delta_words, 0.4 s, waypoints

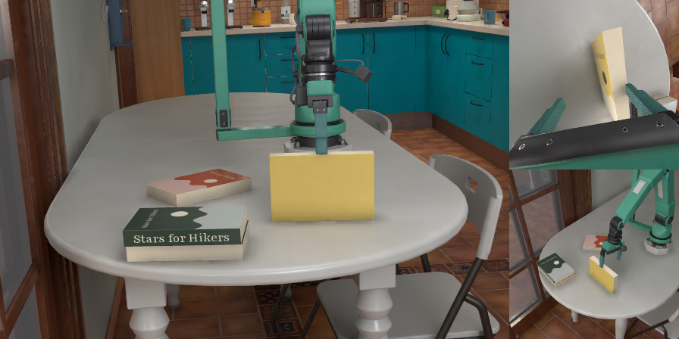R 114 291 1362, -1 99 -17, -7 -17 -98, 110. Camera 420, -1 24 97, 100 4 0

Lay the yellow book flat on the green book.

R left 3 up 17 near 36 tipaway 10 tipright 1 close 8
